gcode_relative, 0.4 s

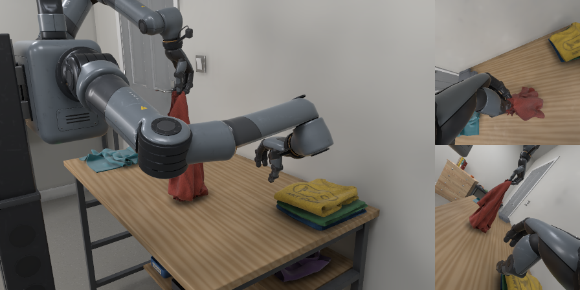R 467 -368 978, 9 41 -91, 23 88 42, 44, tips 17 17 124, 26 77 125, 6 77 124, -15 77 121. L 415 0 1161, -39 -15 -91, -84 -33 42, 0, tips 17 -53 120, 25 -66 123, 6 -61 126, -14 -59 121. Base. Camera -201 -1061 1335, 56 78 -29, 81 -59 -2

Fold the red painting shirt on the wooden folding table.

T1 G91 G1 X0.1 Y-0.1 Z-10.9 A0.0 B0.0 C0.0 S43.4
T2 G91 G1 X-1.0 Y0.7 Z-10.4
